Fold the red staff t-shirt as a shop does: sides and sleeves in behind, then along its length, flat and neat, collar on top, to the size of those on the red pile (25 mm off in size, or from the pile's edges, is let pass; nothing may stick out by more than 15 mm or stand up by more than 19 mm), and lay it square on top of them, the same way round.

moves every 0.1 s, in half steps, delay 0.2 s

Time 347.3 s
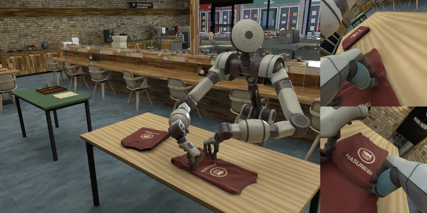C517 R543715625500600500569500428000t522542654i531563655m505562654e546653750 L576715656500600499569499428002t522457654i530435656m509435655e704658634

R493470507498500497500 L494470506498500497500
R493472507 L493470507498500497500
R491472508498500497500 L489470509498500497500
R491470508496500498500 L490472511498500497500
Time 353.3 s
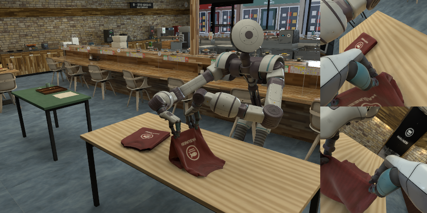C517 R519676655515598485568479430000t522543654i531563655m505562654e526646782 L551676687515598485568479430002t522457654i530435656m509435655e661642634

hold
hold
hold
hold
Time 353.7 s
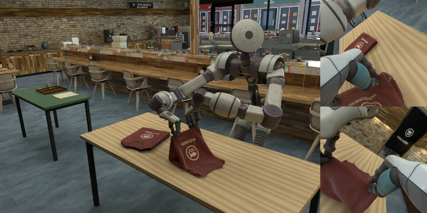C517 R519676655515598485568479430000t522543654i531563655m505562654e526645782 L552676687515598485568479430002t522457654i530435656m509435655e661642634

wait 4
R496498505 L496500505499500498500
R492498510497500499500 L490498511
R488498518 L486498519499500498500
R484500523499500498500 L484498523497500499500
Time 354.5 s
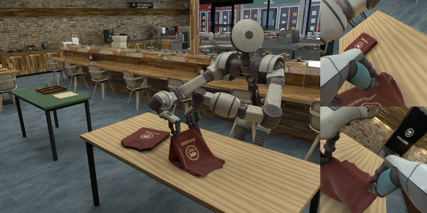C517 R518676656515598485568479430000t522543654i531563655m505562654e526646783 L551676687515598485568479430002t522457654i530435656m509436655e660642635

R481498522498500497500 L482498524496500498500
R481498522 L481498522
R481498522499500498500 L481498522499500498500
R481498522499500498500 L483498521497500499500
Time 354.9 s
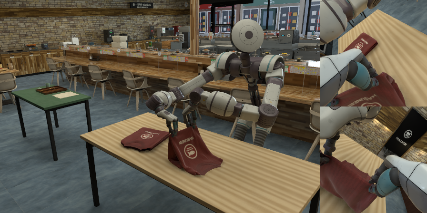C517 R515675660516597483568477430000t522543654i531563655m505562654e525646787 L547675692516597483568476430002t522457654i530435656m509436655e654642637

R481498522498500497500 L484498523496500498500
R484498523 L484498523
R486498519 L485498517
R490500511499500498500 L489498512
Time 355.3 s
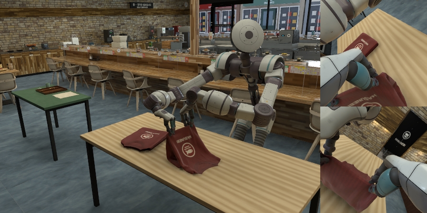C517 R511675665518597482567475430000t521543654i531563655m505562654e524646790 L543675697518597482568474431002t522457654i530435655m509436655e648641640

R494500506 L494500506
R498500501500500500500 L499500503
L501500502499500498500
hold
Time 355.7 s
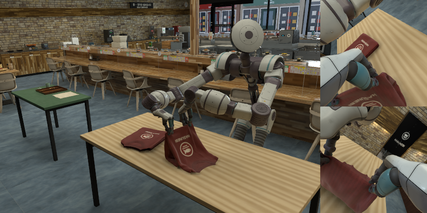C517 R509675667518597481567474431000t521543654i531563655m505562654e524647792 L542675698518597482568474431002t522457654i530435655m509436655e646641641

L500500500
hold
hold
hold
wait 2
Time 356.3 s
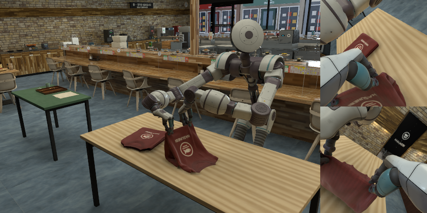C517 R510675666518597482567474430000t521543654i531563655m505562654e524647791 L542675698519596481567474431002t522457654i530435655m509436655e646641641

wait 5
R498504504 L498504504
R494510509 L494510509
R490516514497500499500 L490516514499500498500
R487520516496500498500e500504514 L487520516e485498510
R484526520 L484526520496500498500e480500513
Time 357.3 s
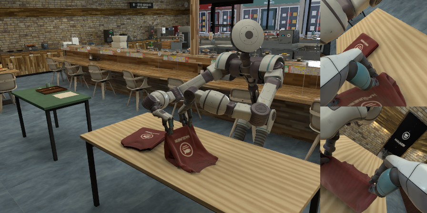C517 R508677668519596481567473431000t521543654i531563655m505562654e524647793 L541677700519596481567473431002t522457654i530435655m509436655e645641643

R482530524498500497500 L483528521496500498500
R483534525498500497500 L481532526498500497500
R480530525496500498500 L480532525496500498500
R479532526496500498500 L480532525496500498500
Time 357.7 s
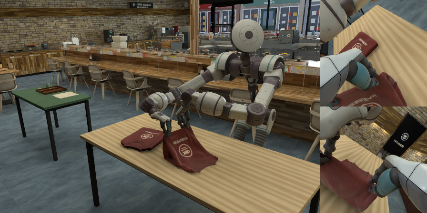C517 R504684673521595479566470431000t521543654i531563655m505562654e525650796 L537683705521595479567470432002t522457654i530435655m509436655e640642646

R479534526498500497500 L480532525496500498500
R480532525498500497500 L480532525496500498500
R480532525496500498500 L481532526496502498500
R480532525496500498500 L481532526496502498500
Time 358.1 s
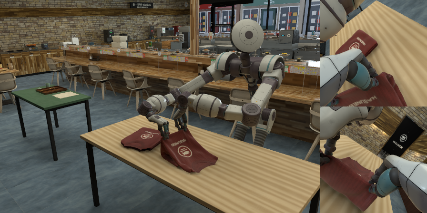C517 R501690678523595477566468432000t521543654i531563655m505562654e526652799 L533690710523594477566467432002t522457654i530436655m509436655e635644652

R481532526497500495500 L479530526495500496500
R484528523 L481528522
R485522517496500498500 L486522519496500498500
R489516512 L492516513
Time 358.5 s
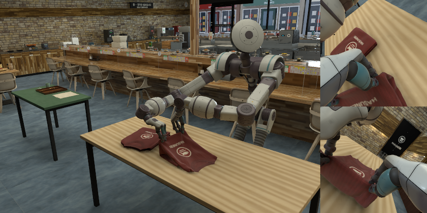C517 R497696683525593474565464433000t521543654i531563655m505562654e527655801 L529696715526593474565464433002t522457654i530436655m509436655e629646658

R494512509 L495510510
R497506507 L496506505
hold
R500502500 L500500500
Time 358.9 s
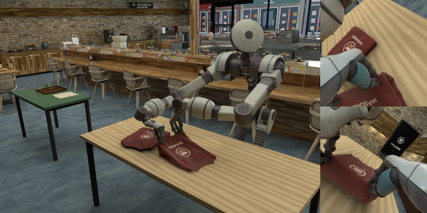C517 R495699685526593473565463433000t521543654i531563655m505562654e528656802 L528699717526593473565462433002t522457654i530436655m509436655e627647660

hold
hold
R500498500499500498500
hold
hold
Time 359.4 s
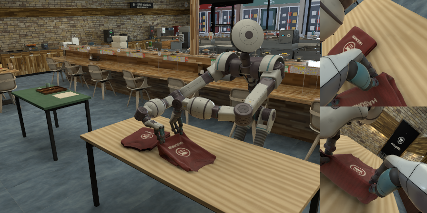C517 R495699685526593473565463433000t521543654i531563655m505562654e528656802 L528699717526593473565463433002t522457654i530436655m509436655e627647660

hold
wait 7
R498504504e498494504 L498504504499500498500
R494510509499500498500e498496504 L494510509
R490514514 L491514515498500497500
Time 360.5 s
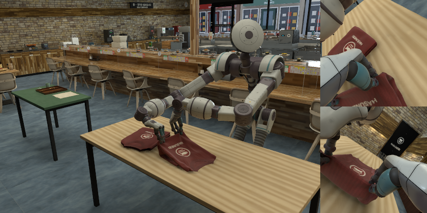C517 R495699685526593473564462433000t521543654i531563655m505562654e528655802 L527699717526593473564462434002t522457654i530436655m509436655e627647660

R488518518498500497500 L489518519
R486516519 L486516519496500498500
R489518519497500499500 L488518518
R490518518497500499500 L489516519497500499500
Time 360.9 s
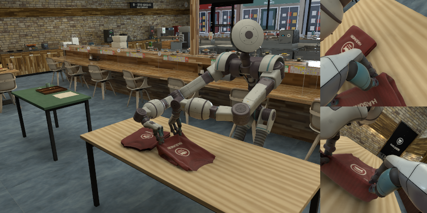C517 R493703689528592471564460434000t521543654i531563655m505562654e528656803 L525703720528592471564460434002t522457654i530436655m509436655e624647664

R489516517498500497500 L489516517496500498500
R490512514 L491512515
R490512511499500498500 L493512512e489496509
R495508508 L497508507
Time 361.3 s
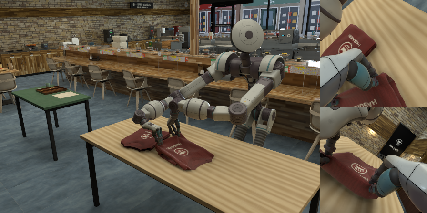C517 R491706692529591470563458435000t521543654i531563655m505562654e529657804 L523706724529591469563458435002t522457654i530436655m509436655e620648669

L498500501500500500500
hold
hold
hold
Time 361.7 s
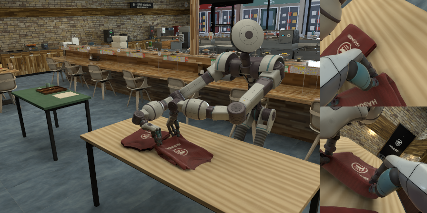C517 R490707693530591470563458435000t521543654i531563655m505562654e529657804 L522707725529591470563458435002t522457654i530436655m509436655e620647669

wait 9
R498500501501500502500 L498502504
R496502505502500503500 L496504505501500502500
R494506506505500504500 L495506508505500504500
R493508507505500504500 L493506507506500506500
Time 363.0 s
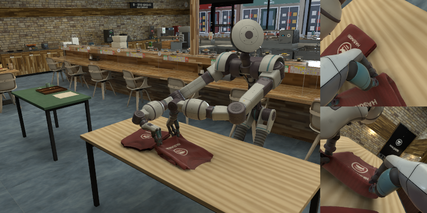C517 R490707693528591470563459435000t521543654i531563655m505562654e529657804 L522707725529591470563458435002t522457654i530436655m509436655e620647669

R494508506506500506500 L494508506506500506500
R495510508506500506500 L496510505506500506500
R496510505507500507500 L499512506507500507500
R498510504507500507500 L498512504507500507500
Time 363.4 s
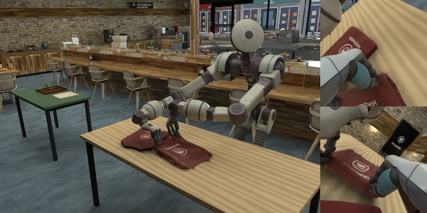C517 R488709695525593474565464433000t521543654i531562655m505562654e528656805 L521709727525593474565464433002t522457654i530436655m509436655e621650669

R498510501507500507500 L499512503507500507500
R499514503507500507500 L499512503507500507500
R498512501506500506500 L499512503506500506500
R500508500505500504500 L500510500505500504500
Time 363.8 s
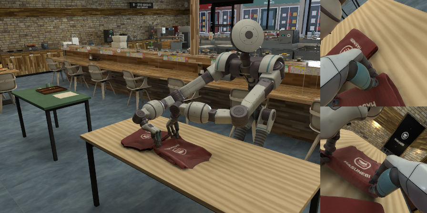C517 R488712696520596479567471431000t521543654i531562655m505562654e528656805 L520712728520596479567471431002t522457654i530435655m509436655e625654668

R500504500
hold
hold
hold
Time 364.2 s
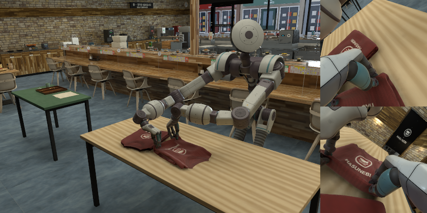C517 R488713696518596481567474431000t521543654i531562655m505562654e528655805 L520713728518596481567474431002t522457654i530435655m509436655e626655668

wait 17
R500502500 L500504500501500502500
R500506500501500502500 L500508500
R500510500 L500510500
R500510500501500502500 L498508501501500502500
R498510501 L499510503
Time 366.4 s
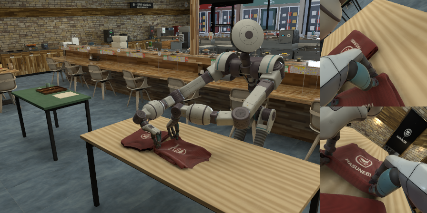C517 R488714696518597482567474430000t521543654i531562655m505562654e528656805 L520714728518597482567474431002t522457654i530435655m509436655e627656668

R498508501501500502500 L500508500
R500504500 L500506500
hold
hold
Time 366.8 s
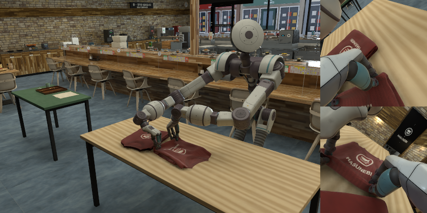C517 R487716696517597482567476430000t521543654i531562655m505562654e528656805 L520715728517597482567475430002t522457654i530435655m509436655e627657668

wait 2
Rt505539484i497477489m501491495 L500498500t504461483i498525488m498512493
R500498500t502520492i499494496m501504498 L502498499503500501500t502480492i500505497m497499497
R500496500501500502500t501495498i499517500m501519501 L502496499t500505498i500485500m498487498
R501496497t500483499i499525500m501523501 L502498499501500502500t500517499i499478500m500481499
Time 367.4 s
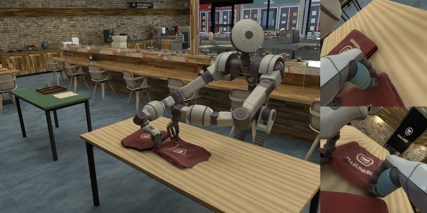C517 R487715696517597483567476430001t521544653i531565655m505567654e528656805 L520715728517597483567476430003t521456653i531433656m506432654e627657668

R501496497501500502500t500479500i499523499m500520500 L500496500t500520500i499478499m500481500
R502496499t500486501 L500496500501500502500m500486501
R500496500503500501500t500496501i500504500m500504500 L500496500t500504500i500496499m500494500
R500498500 L502496499m500499501
